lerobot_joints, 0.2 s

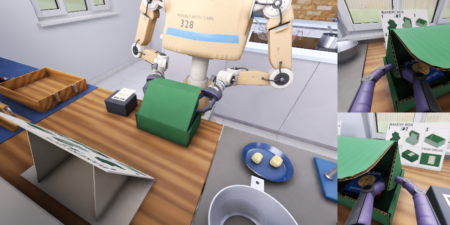R joints 0 27 -71 118 56 -23 93, 371 -114 921, 92 27 -27, 28 -96 0, 1, tips 0 -8 146, 0 9 146. L joints 12 29 -87 116 67 -26 97, 375 107 922, 92 -29 -27, -30 -95 0, 0, tips 0 7 146, 0 -8 145. Torso joints 556. Base. Camera 912 230 1319, -72 -33 -61, -43 90 2
{"right_j1.pos": -0.5, "right_j2.pos": 27.1, "right_j3.pos": -71.3, "right_j4.pos": 117.9, "right_j5.pos": 56.0, "right_j6.pos": -22.5, "right_j7.pos": 92.8, "right_grip.pos": 1, "right_thumb_x.pos": 0.0, "right_thumb_y.pos": -8.4, "right_thumb_z.pos": 146.3, "right_index_x.pos": 0.0, "right_index_y.pos": 9.3, "right_index_z.pos": 146.3, "left_j1.pos": 11.5, "left_j2.pos": 28.5, "left_j3.pos": -86.7, "left_j4.pos": 116.2, "left_j5.pos": 67.2, "left_j6.pos": -26.4, "left_j7.pos": 96.7, "left_grip.pos": 0, "left_thumb_x.pos": 0.0, "left_thumb_y.pos": 6.9, "left_thumb_z.pos": 146.1, "left_index_x.pos": 0.0, "left_index_y.pos": -7.5, "left_index_z.pos": 145.4, "t1.pos": 555.7, "forward.pos": 0.0, "left.pos": 0.0, "turn_left.pos": 0.0}

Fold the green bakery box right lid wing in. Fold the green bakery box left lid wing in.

{"right_j1.pos": -0.7, "right_j2.pos": 27.4, "right_j3.pos": -71.5, "right_j4.pos": 118.2, "right_j5.pos": 55.9, "right_j6.pos": -22.3, "right_j7.pos": 92.8, "right_grip.pos": 11, "right_thumb_x.pos": 0.0, "right_thumb_y.pos": -18.4, "right_thumb_z.pos": 146.3, "right_index_x.pos": 0.0, "right_index_y.pos": 18.3, "right_index_z.pos": 146.3, "left_j1.pos": 11.8, "left_j2.pos": 28.6, "left_j3.pos": -86.7, "left_j4.pos": 116.1, "left_j5.pos": 66.8, "left_j6.pos": -26.6, "left_j7.pos": 96.9, "left_grip.pos": 0, "left_thumb_x.pos": 0.0, "left_thumb_y.pos": -5.1, "left_thumb_z.pos": 140.1, "left_index_x.pos": 0.0, "left_index_y.pos": 9.7, "left_index_z.pos": 137.6, "t1.pos": 555.7, "forward.pos": 0.0, "left.pos": 0.0, "turn_left.pos": 0.0}
